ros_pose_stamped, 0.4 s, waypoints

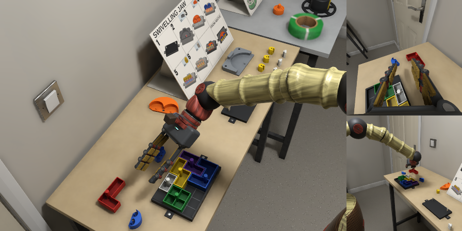R 639 339 115, 7 82 -57, 100 -10 -1, 46. Base. Camera 148 651 1014, 50 -43 -75, -69 -72 -5
pose: {position: {x: 0.6394, y: 0.3391, z: 0.1155}, orientation: {x: -0.657, y: -0.593, z: -0.341, w: 0.316}}
gripper: {position: 0.0457}
base: {forward: 0.0000, left: 0.0000, turn_left: 0.000}

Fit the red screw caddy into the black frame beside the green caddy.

pose: {position: {x: 0.7180, y: 0.4405, z: 0.1006}, orientation: {x: -0.501, y: -0.727, z: -0.263, w: 0.390}}
base: {forward: 0.0001, left: 0.0000, turn_left: 0.000}
